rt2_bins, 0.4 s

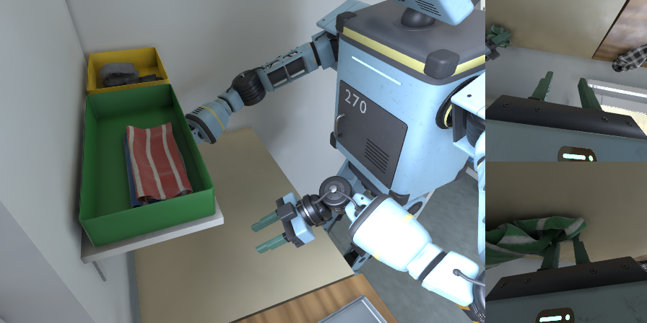R 645 -165 797, 35 37 -86, -72 70 1, 25. L 474 156 966, 79 -18 -58, 21 98 -1, 49. Base. Camera 669 521 1553, -29 -71 -65, -93 36 1

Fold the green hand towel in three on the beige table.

0 128 128 126 128 128 128 196 128 128 128 128 128 128 141 128 128 128
